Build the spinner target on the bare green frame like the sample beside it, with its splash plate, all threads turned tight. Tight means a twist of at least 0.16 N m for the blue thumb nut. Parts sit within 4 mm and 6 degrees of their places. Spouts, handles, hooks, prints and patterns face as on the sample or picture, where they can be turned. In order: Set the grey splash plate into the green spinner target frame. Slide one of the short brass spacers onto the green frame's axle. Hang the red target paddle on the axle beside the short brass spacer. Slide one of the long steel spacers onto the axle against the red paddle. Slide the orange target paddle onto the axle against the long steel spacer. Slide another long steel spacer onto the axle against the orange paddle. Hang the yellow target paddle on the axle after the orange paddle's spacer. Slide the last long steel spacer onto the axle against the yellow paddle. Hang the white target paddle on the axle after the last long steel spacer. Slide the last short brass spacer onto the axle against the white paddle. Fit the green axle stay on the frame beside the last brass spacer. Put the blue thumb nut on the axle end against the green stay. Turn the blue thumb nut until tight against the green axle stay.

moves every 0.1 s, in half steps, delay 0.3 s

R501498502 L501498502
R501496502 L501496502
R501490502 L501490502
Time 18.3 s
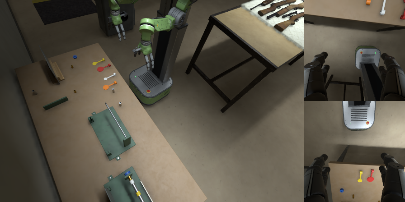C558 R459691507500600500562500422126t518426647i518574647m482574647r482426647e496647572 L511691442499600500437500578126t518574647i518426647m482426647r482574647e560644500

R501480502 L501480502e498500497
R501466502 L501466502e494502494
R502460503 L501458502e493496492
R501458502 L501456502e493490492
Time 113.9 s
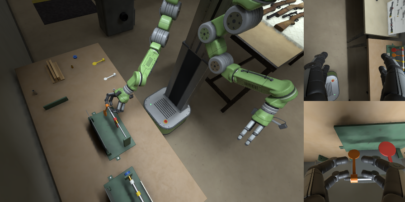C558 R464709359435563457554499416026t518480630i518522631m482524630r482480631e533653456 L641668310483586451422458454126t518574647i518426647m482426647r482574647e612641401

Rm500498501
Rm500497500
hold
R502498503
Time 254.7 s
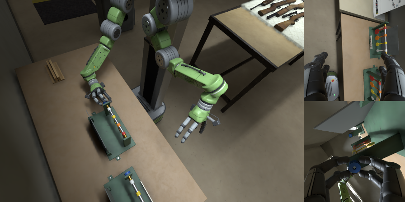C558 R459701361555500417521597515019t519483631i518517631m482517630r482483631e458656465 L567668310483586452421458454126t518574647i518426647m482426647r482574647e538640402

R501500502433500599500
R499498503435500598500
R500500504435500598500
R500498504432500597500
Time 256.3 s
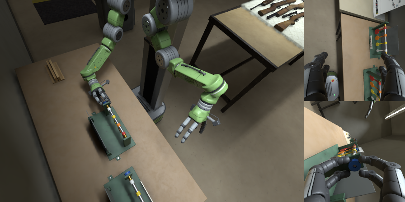C558 R459702361555500417493400495019t519483631i518517631m482517630r482483631e460661468 L567668310483586452421458454126t518574647i518426647m482426647r482574647e538640402

R500498504462500558500t500503500i500497500m500497500r500503500
R499498503479500531500t500505500i500495500m500495500r500505500
Ri500495500m500495500r500505500
R501500502498500501500t500504500i500495500m500495500r500505500
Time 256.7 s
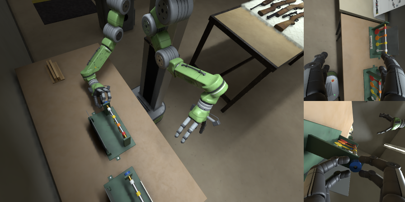C558 R459701361555500417546417531017t519483631i518517631m482517630r482483631e460662468 L567668310483586452421458454126t518574647i518426647m482426647r482574647e538640402

Rt500503500i500494500m500495500r500505500
Rt500503500m500495500r500505500
Rt500504500i500494499m500501500r500505500
Rt500504500i500494499r500505500
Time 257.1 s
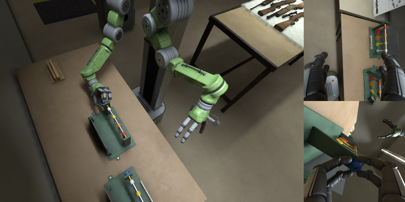C558 R459702361555500417551421534007t519489631i518512631m482511631r482489631e460662468 L567668310483586451421458454126t518574647i518426647m482426647r482574647e538640402

R499500503502500496500t500504500i500494499
R499498503512500481500t500502498i500494496m500493497r500505497
R500498500526500461500t500507494i500485489m500483490r500513490
R500498500543500436500t500514488i500476481m500475483r500522482
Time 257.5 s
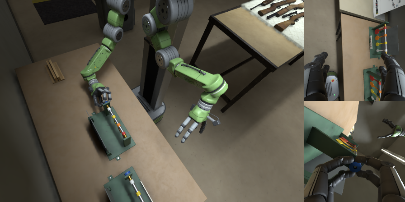C558 R459702361555500417550420533001t519492631i518509632m482512631r482493631e460662468 L567668311483586451421458455126t518574647i518426647m482426647r482574647e538640402

R498500504557500416500t500514489i500476481m500476483r500522482
R498500504563500406500t500513490
R498500504565500402500t500514490i500478483r500521484
R498500504565500402500
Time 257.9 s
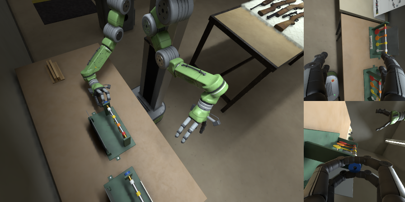C558 R459701360555500417513401508000t519495629i518504629m482507629r482497629e460661468 L567668310483586451421458454126t518574647i518426647m482426647r482574647e538640402

R498500504565500402500m500477483r500522483
R497500502565500402500t500514489i500477482
R497500502565500402500
R497500502566500404500
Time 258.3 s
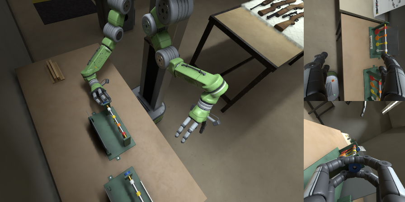C558 R459701361555500417456415471000t519496630i518504630m482507630r482497629e460661468 L567668311483586451421458455126t518574647i518426647m482426647r482574647e538640402

R497500502565500402500t499515488m500477482
R497500502565500402500e497492495
R498500501565500402500t500515489m500478483r500521483
R498500501565500402500i500479482
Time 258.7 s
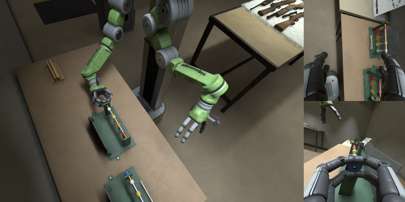C558 R459701361556500417419480445000t519495630i518503630m482506630r482497630e460660468 L567668311483586451421458455126t518574647i518426647m482426647r482574647e538640402

R497500502565500402500e496488493
R497500502565500402500t500514489i500480483m500479484r500520484
R498500501566500404500t500513490i500480484m500479485
R498500501566500404500
